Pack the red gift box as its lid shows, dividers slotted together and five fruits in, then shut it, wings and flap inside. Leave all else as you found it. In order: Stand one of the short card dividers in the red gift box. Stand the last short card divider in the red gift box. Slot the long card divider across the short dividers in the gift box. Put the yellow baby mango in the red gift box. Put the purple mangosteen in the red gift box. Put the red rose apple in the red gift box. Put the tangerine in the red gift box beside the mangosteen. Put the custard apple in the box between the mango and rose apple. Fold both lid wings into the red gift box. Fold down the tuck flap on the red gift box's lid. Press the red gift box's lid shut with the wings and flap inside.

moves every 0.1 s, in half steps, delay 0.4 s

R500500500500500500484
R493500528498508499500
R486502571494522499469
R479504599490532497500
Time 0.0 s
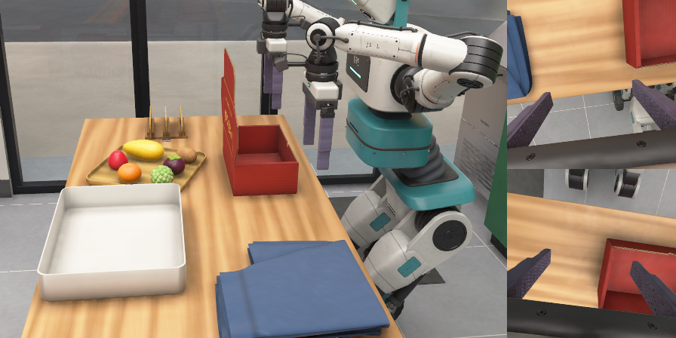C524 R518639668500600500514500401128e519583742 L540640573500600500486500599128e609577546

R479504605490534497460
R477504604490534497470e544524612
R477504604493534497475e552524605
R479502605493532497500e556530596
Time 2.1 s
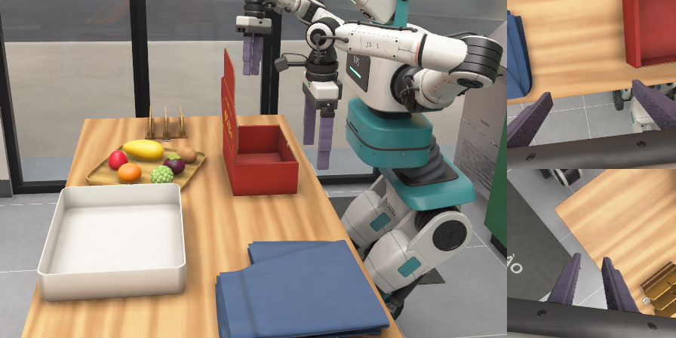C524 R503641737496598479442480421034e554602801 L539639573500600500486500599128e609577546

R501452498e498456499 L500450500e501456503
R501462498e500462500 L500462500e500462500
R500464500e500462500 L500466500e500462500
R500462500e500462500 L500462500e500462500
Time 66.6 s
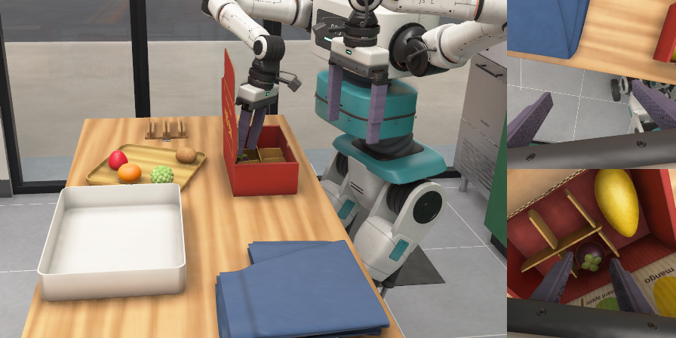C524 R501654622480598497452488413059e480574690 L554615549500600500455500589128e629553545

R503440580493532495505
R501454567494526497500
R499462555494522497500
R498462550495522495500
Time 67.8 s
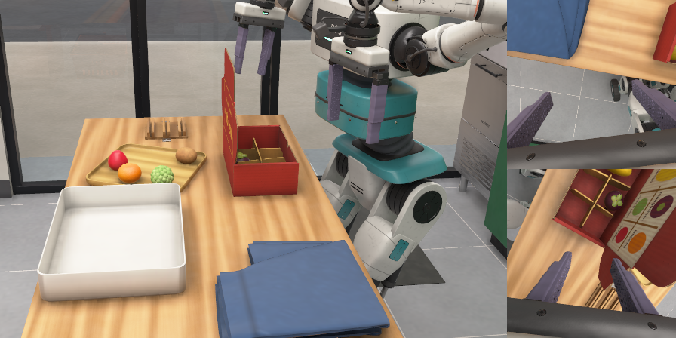C524 R499616660484598491413481455064e482560736 L554615549500600500455500589128e629553545

R400508477492536497500
R406518468490534496500e490510484
R411526461490530498500
R416532458490530498500
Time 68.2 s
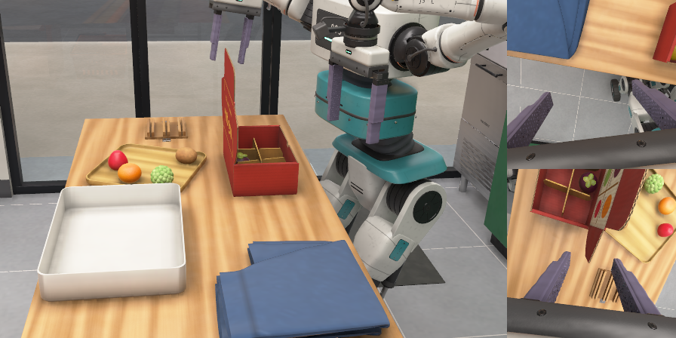C524 R484612663486598488405483474067e483563743 L554615549500600500455500589128e629553545

R428534458492528499500
R443532462494524499500
R453528466494520501500
R457526468492518501500
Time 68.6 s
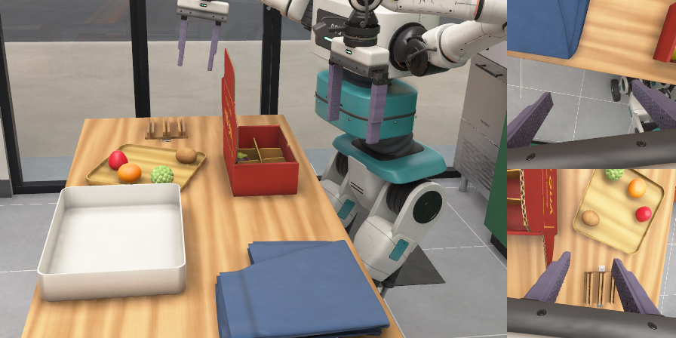C524 R463616656486598485401486500067e481566740 L554615549500600500455500589128e629553545

R457530468492518499500
R455532468494520499500
R455534466494520499500
R455534466494520499500
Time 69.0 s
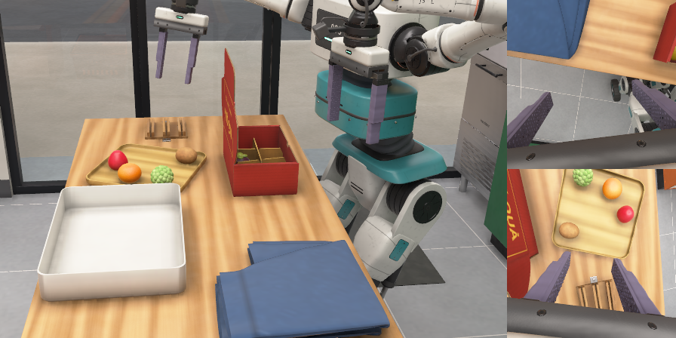C524 R451622649485597483402488518067e478569733 L554615549500600500455500589128e629553545

R448540461492524497500
R435550451490530496500
R435552451490530498500
R448544459492524499500
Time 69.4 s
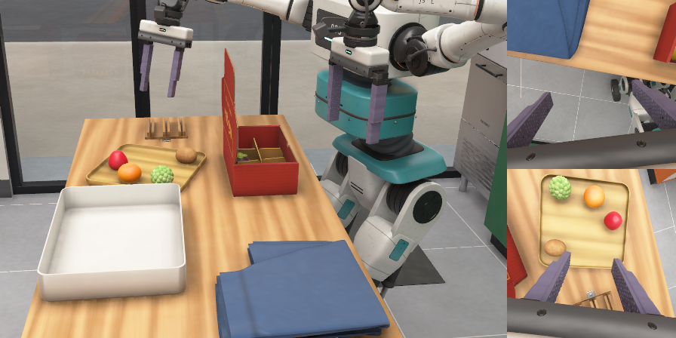C524 R441629642484597481406491533067e476573726 L554615549500600500455500589128e629553545

R459536469494518499500
R462532471494516499500
R466542474494516499500
R473560479496512501500
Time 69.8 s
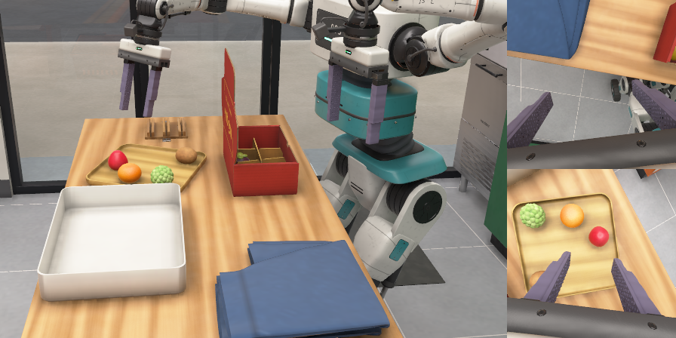C524 R428640632483596479415496552067e474579715 L554615549500600500455500589128e629553545

R484556487498506502500
R495528495
hold
R500498502
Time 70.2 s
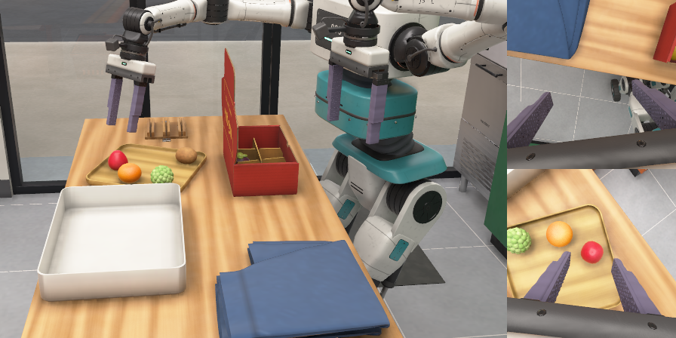C524 R420651626482596477422500563067e475586703 L554615549500600500455500589128e629553545

hold
R498512498500500500497
R497532493500502500497
R497548493
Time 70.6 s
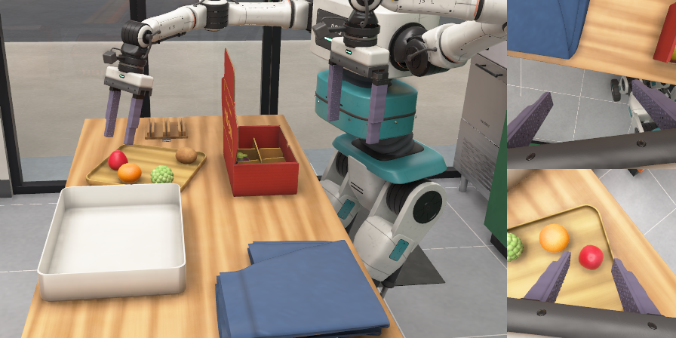C524 R419654625481596477423500563067e475588702 L554615549500600500455500589128e629553545

R498548498500500500500
R500542500
R500534500
R500526500
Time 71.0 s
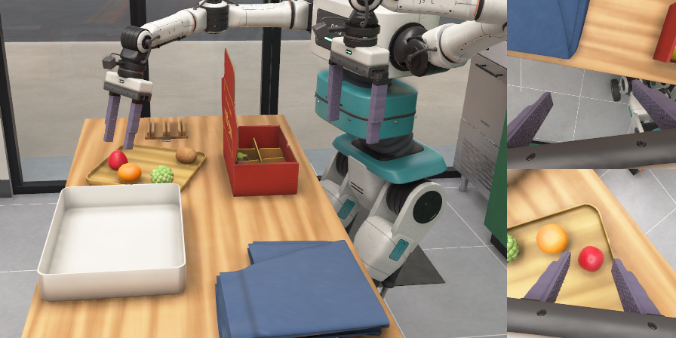C524 R419659625481596477423500564066e475589701 L554615549500600500455500589128e629553545

hold
hold
R500500500500500500480
hold
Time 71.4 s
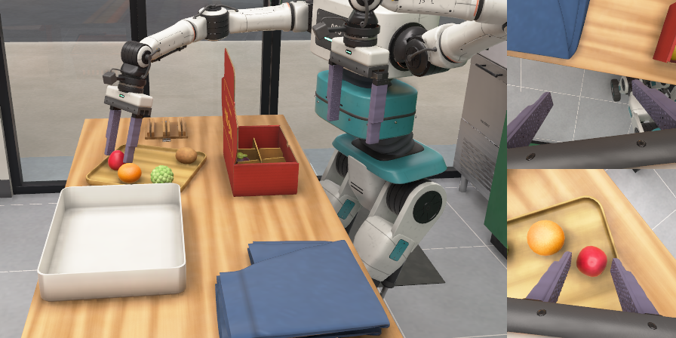C524 R419668624481596477423500564064e475594700 L554615549500600500455500589128e629553545

hold
hold
hold
hold
hold
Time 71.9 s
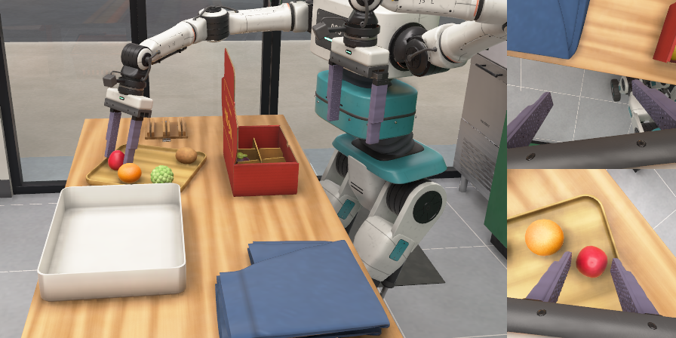C524 R419668625481596477423500564064e475595700 L554615549500600500455500589128e629553545

hold
R500500500500500500495
hold
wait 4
R500468500
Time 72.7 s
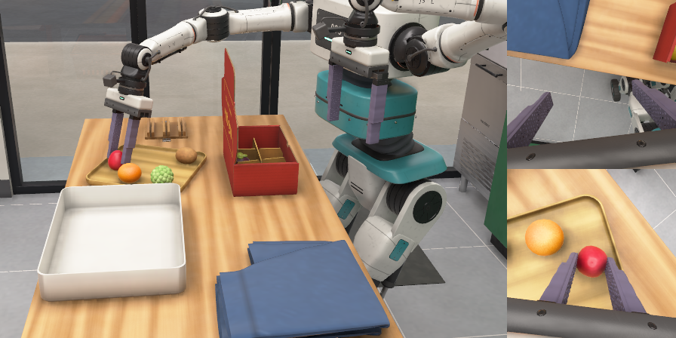C524 R419668624481596477423500564044e475595700 L554615549500600500455500589128e629553545

R500434500
R502408500
R506404503500498500500e499444506
R520410513502490498500e499446520
R540422527504482499500
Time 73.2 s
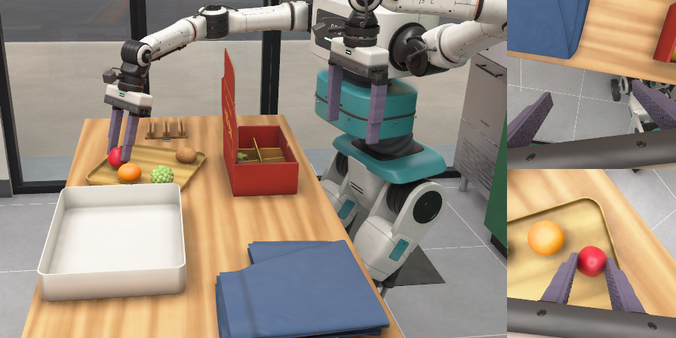C524 R418664625481596477423500564043e475594700 L554615549500600500455500589128e629553545

R559438538506474499500
R573450547509466497500
R581454550509464495500
R581456550507464495500
